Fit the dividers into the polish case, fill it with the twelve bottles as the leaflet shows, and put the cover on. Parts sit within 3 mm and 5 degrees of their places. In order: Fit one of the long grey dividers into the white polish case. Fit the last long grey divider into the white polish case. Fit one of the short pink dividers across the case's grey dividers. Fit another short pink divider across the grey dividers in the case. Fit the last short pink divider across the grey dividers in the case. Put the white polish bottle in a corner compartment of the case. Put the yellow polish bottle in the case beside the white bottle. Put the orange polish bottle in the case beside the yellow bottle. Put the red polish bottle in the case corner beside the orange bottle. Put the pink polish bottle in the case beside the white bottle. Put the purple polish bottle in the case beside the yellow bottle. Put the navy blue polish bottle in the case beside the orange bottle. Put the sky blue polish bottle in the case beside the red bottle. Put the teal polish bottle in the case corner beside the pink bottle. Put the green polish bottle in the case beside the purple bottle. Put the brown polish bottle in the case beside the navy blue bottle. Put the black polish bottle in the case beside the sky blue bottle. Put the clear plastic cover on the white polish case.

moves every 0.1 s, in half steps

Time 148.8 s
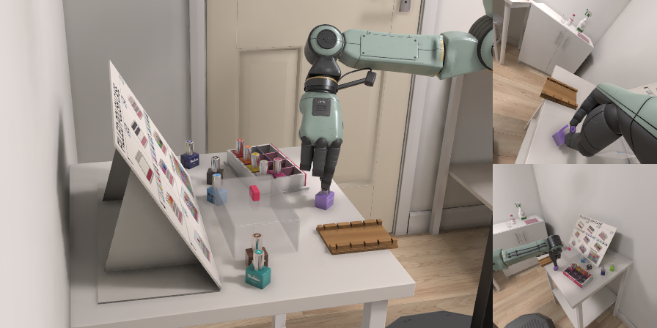C525 R543643544500600500488500401004t519538648i521570650m508552587r487549578e627582575

R500474500m500500496r500500496
R500452500m500500496r500500497
R500438500500506500500m500500496r500500497
R500434500500514500500m500500496r500501497
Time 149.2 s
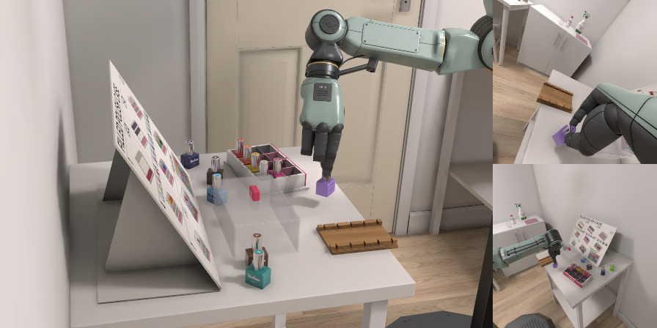C525 R543636544499600500488500401004t519539649i522570650m508552583r487548574e628582575

R497446503500524502500
R495464505501532504500m500500496r500501497
R492474508501536504500
R489478512501538504500m500501497r500501497
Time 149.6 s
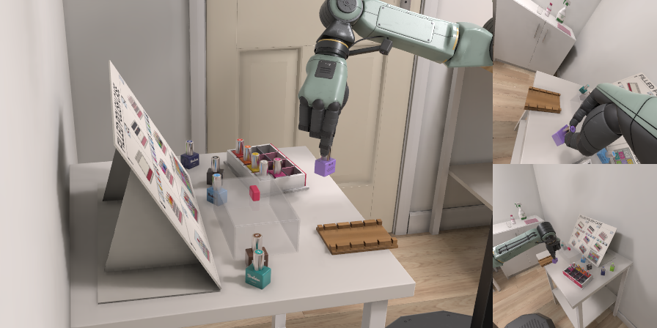C525 R542624546497600501465500407004t519539649i522570650m508553578r487550570e634582575

R487482513501538504500
R484484515501536504500
R482486516501536504500m500501499r500501499
R479488518503538505500
